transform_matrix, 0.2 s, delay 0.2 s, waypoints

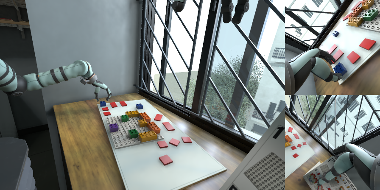R 469 -169 403, 0 0 -100, 100 0 0, 81, tips 13 -10 103, 18 89 104, 3 90 105. L 478 465 49, 0 1 -100, -100 9 0, 39, tips 13 -13 104, 20 -65 105, 5 -65 105. Camera 296 -316 356, 47 82 -33, 88 -48 5
right matrix: -0.001 1.000 -0.002 0.469 1.000 0.001 -0.001 -0.169 -0.001 -0.002 -1.000 0.403; gripper: 0.081; thumb: 0.013 -0.010 0.103; index: 0.018 0.089 0.104; middle: 0.003 0.090 0.105
left matrix: -0.092 -0.996 -0.003 0.478 -0.996 0.092 0.006 0.465 -0.006 0.004 -1.000 0.049; gripper: 0.039; thumb: 0.013 -0.013 0.104; index: 0.020 -0.065 0.105; middle: 0.005 -0.065 0.105

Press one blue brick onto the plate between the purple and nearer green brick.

right matrix: 0.000 1.000 -0.001 0.469 1.000 0.000 -0.001 -0.170 -0.001 -0.001 -1.000 0.403
left matrix: -0.100 -0.995 -0.003 0.479 -0.995 0.100 0.001 0.465 0.000 0.004 -1.000 0.030; gripper: 0.024; thumb: 0.014 -0.026 0.102; index: 0.020 -0.058 0.104; middle: 0.005 -0.058 0.104
